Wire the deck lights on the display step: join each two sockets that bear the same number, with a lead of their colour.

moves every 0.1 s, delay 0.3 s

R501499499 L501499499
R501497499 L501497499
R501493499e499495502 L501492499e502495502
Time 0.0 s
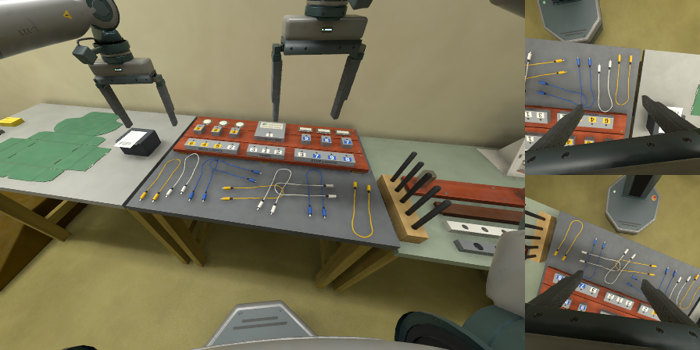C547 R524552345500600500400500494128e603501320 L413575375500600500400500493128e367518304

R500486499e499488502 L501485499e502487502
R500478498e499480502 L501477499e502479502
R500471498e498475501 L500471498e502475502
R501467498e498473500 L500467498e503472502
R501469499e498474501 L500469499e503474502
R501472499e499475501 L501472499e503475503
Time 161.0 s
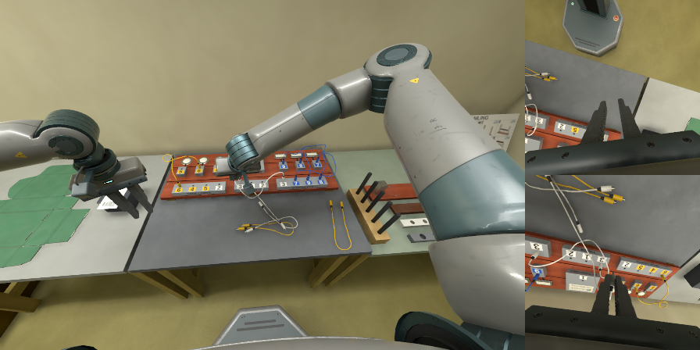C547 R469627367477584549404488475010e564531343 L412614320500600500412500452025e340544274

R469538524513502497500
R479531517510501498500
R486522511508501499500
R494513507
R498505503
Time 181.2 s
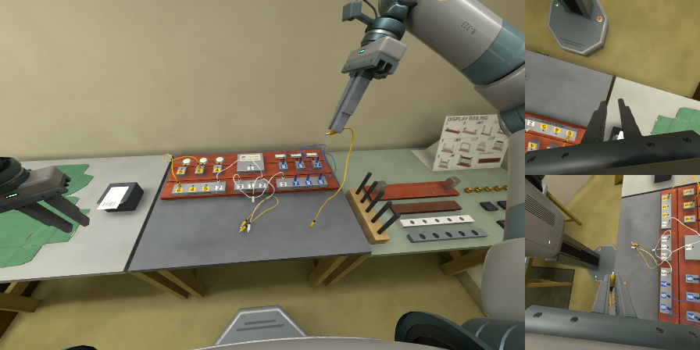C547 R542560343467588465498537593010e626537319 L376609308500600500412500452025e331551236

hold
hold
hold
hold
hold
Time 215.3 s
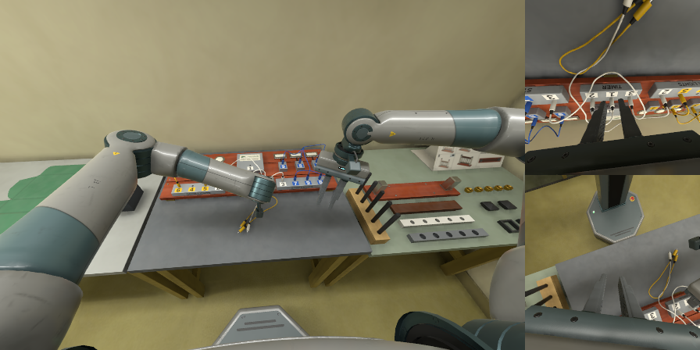C547 R547624332489598484409497542026e634546311 L487646373484572567403501476026e418570334

R429532505486505508500 L433477458488496495500
R431533505486505508500 L433478458488496495500
R431534505486505508500 L433478458487496495500
R432534505486505508500 L432478459487495495500
R433535504486505508500 L432478459487495495500
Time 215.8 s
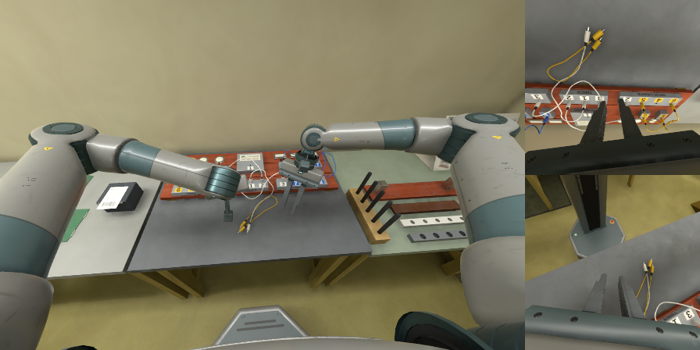C547 R518637335476590465413497549026e614557328 L464634355488583554404504471026e393561328

R437535504486505507500e444546510 L431478460487495495500
R445533504488504506500e448541506 L432479460487496495500
R454529503490504505500e454535503 L432479460487496495500
R467523502493503504500 L433479460487496496500
R478516502495502503500 L433479461487496496500
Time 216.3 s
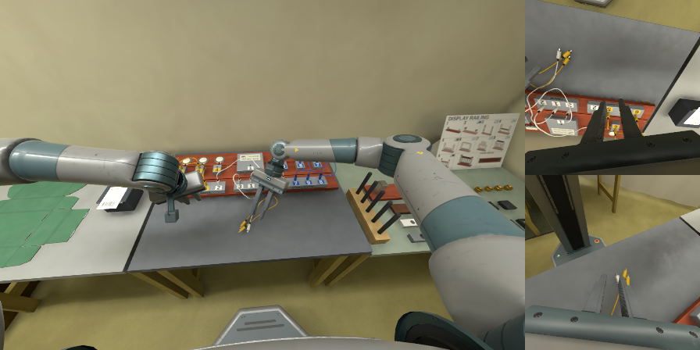C547 R490652337465578448417499555026e592576337 L436626339491592538407505465026e362552306

R489509501 L434478462488496496500
R495504500 L434479462487495496500
L435479462487495497500
L436480463488495497500
L442482467489496498500
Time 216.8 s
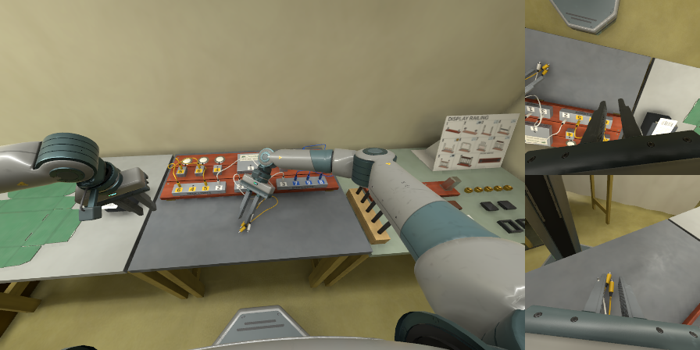C547 R479660339460571442418501558026e578587338 L407617324496598520409505459026e339548271

L450484471490497498500
R501499499500500501500 L462488478492498499500
L473491484494498500500
L485495491
hold
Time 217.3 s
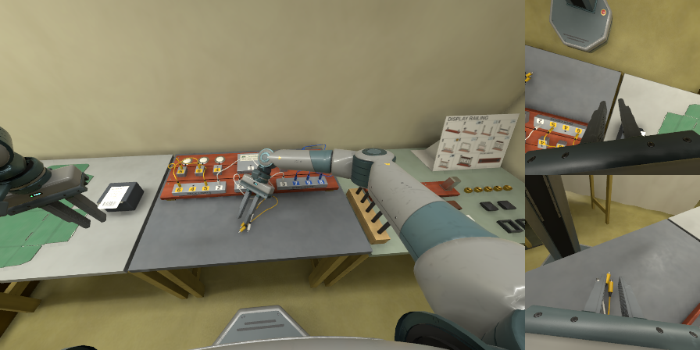C547 R479660339460571443418500558026e577588338 L382610311500600504412502453026e331550242

L499498498
hold
L501499499500500500500
L501499499
hold
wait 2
